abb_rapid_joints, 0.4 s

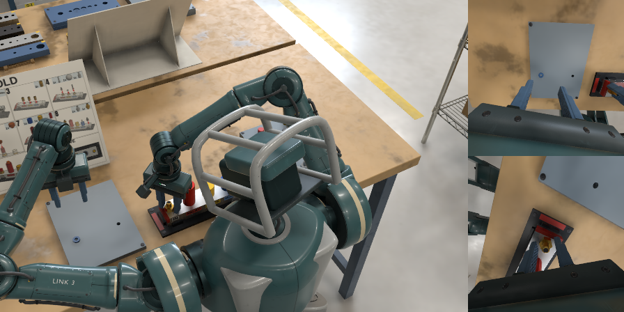R joints 139 -7 -117 98 -39 61 129, 325 90 52, 0 0 -100, 78 63 0, 33. L joints 122 66 -93 110 112 -110 35, 378 314 146, 1 0 -100, -19 -98 0, 50. Torso joints 255. Base. Camera -505 400 1138, 60 -36 -72, -48 -87 3
T_ROB_R: MoveAbsJ [138.7,-7.4,-117.3,98.1,-38.6,60.6,129.4], vmax, fine, tool0;
T_ROB_R: g_MoveTo 33.0;
T_ROB_L: MoveAbsJ [122.2,66.4,-93.4,109.6,111.5,-109.5,35.4], vmax, fine, tool0;
T_ROB_L: g_MoveTo 50.5;
Set_torso [254.7];
Set_base [0.0,0.0,0.0];

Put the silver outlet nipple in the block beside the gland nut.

T_ROB_R: MoveAbsJ [139.1,-7.1,-116.8,97.7,-38.2,61.4,129.1], vmax, fine, tool0;
Set_base [-0.2,0.0,0.0];
